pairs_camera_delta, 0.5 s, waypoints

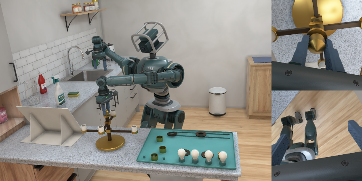R -268 -169 2106, 9 94 32, -69 -17 70, 110. L -190 139 1804, 9 94 33, -54 32 -78, 29. Base. Camera 920, -9 -94 -32

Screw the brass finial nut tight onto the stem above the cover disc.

R: position x=+0 y=+0 z=+0 | L: position x=+0 y=+2 z=+0 rotation rx=+1.4 ry=+16.6 rz=+6.3 grip=-10 | base forward=+0 left=+0 turn_left=+0.0
